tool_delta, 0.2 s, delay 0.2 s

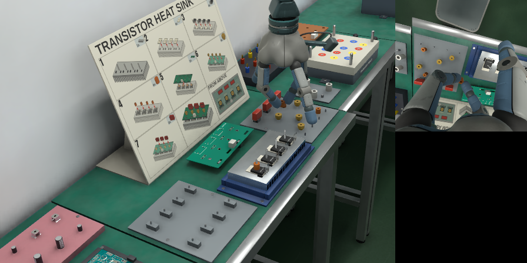R 148 565 1059, 0 100 1, -90 0 -43, 7, tips 0 -13 157, 108 0 150, 0 13 158, -109 0 149. Camera 659, -3 51 86, 100 6 0

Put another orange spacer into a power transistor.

R570569489500500486493t500504498i499500500m500493497r501500501
